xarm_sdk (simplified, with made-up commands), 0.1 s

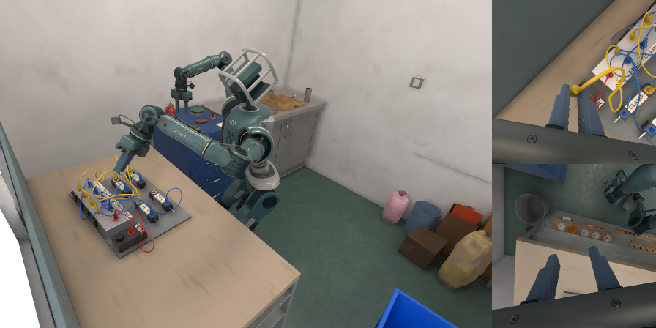R 360 -260 263, 3 0 -100, -85 53 -2, 40. L 557 425 324, 55 16 -82, -34 -86 -39, 12. Base. Camera 340 1208 817, -22 -82 -52, -97 21 8
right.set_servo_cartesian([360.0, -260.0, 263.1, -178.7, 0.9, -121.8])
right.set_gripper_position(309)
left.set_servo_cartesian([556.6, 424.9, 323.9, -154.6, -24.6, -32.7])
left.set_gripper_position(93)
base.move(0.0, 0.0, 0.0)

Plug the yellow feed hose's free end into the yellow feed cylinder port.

right.set_servo_cartesian([360.3, -259.7, 263.1, -178.8, 0.9, -121.8])
left.set_servo_cartesian([541.6, 360.6, 312.7, -163.8, -30.6, -11.0])
left.set_gripper_position(0)
base.move(0.1, 0.1, 0.0)
